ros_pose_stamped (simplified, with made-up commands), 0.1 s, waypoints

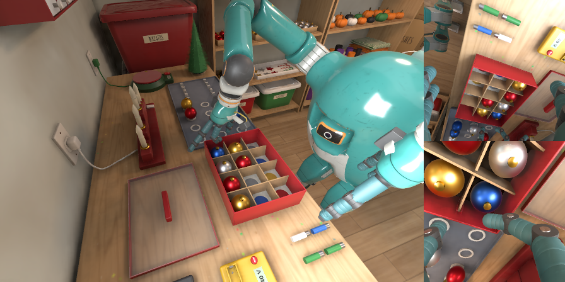R 517 -74 110, 20 -15 -97, 85 52 10, 98, tips 0 -65 146, 12 -4 137, -12 104 128. L 370 252 221, 9 -24 -97, 95 33 1, 126, tips 0 75 145, 12 -74 147, -12 -74 147. Base. Camera 655 364 534, -20 -70 -69, -95 30 -4
right_pose: {position: {x: 0.5166, y: -0.0735, z: 0.1098}, orientation: {x: 0.491, y: 0.862, z: -0.014, w: 0.125}}
right_gripper: {position: 0.0982}
right_thumb: {thumb_x: 0.0000, thumb_y: -0.0654, thumb_z: 0.1457}
right_index: {index_x: 0.0115, index_y: -0.0039, index_z: 0.1375}
right_middle: {middle_x: -0.0115, middle_y: 0.1038, middle_z: 0.1281}
left_pose: {position: {x: 0.3699, y: 0.2516, z: 0.2208}, orientation: {x: 0.576, y: 0.807, z: -0.074, w: 0.109}}
left_gripper: {position: 0.1261}
left_thumb: {thumb_x: 0.0000, thumb_y: 0.0751, thumb_z: 0.1454}
left_index: {index_x: 0.0115, index_y: -0.0741, index_z: 0.1465}
left_middle: {middle_x: -0.0115, middle_y: -0.0741, middle_z: 0.1465}
base: {forward: 0.0000, left: 0.0000, turn_left: 0.000}

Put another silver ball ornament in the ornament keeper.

right_pose: {position: {x: 0.5149, y: -0.0789, z: 0.1117}, orientation: {x: 0.488, y: 0.864, z: -0.017, w: 0.121}}
right_gripper: {position: 0.0974}
right_index: {index_x: 0.0115, index_y: -0.0043, index_z: 0.1373}
right_middle: {middle_x: -0.0115, middle_y: 0.1032, middle_z: 0.1279}
left_pose: {position: {x: 0.3692, y: 0.2514, z: 0.2213}, orientation: {x: 0.576, y: 0.807, z: -0.074, w: 0.109}}
base: {forward: 0.0000, left: 0.0005, turn_left: 0.001}
